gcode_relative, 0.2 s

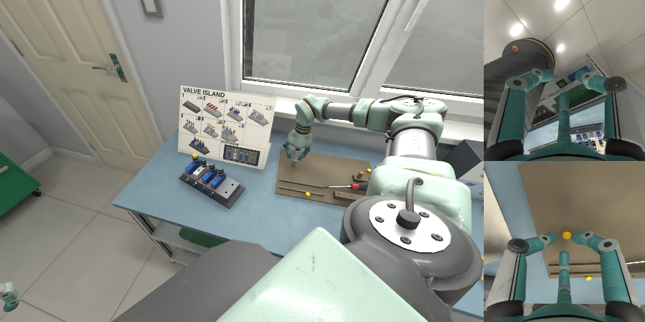R 400 -575 825, 0 0 -100, -99 -11 0, 30, tips 0 -23 147, 20 12 146, -20 11 147. L 391 289 960, 0 1 -100, 86 51 0, 41, tips 0 28 146, 25 -14 147, -25 -15 147. Base. Head -38 46. Camera 88 -51 1394, 55 -43 -72, -61 -79 0

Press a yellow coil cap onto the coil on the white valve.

T1 G91 G1 X-4.7 Y-2.9 Z-17.5 A0.0 B0.1 C2.5 S30.2
T2 G91 G1 X0.0 Y0.0 Z0.0 A0.0 B0.0 C0.0 S41.6
